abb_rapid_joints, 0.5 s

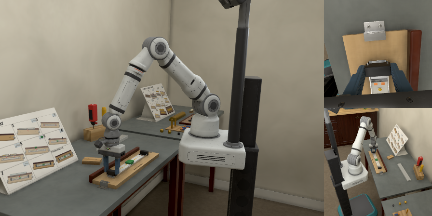R joints -39 43 110 1 28 142, 447 318 51, -1 0 -100, 97 -23 -1, 45. Torso joints 609. Base. Camera 35 1494 587, 16 -97 -20, -98 -17 3
MoveAbsJ [-39.2,43.0,109.8,0.6,27.6,142.3], vmax, fine, tool0;
g_MoveTo 44.7;
Set_torso [609.0];
Set_base [0.0,0.0,0.0];

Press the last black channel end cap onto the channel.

MoveAbsJ [-39.3,43.4,110.0,0.4,26.9,142.5], vmax, fine, tool0;
g_MoveTo 34.7;
Set_base [0.2,0.0,0.0];
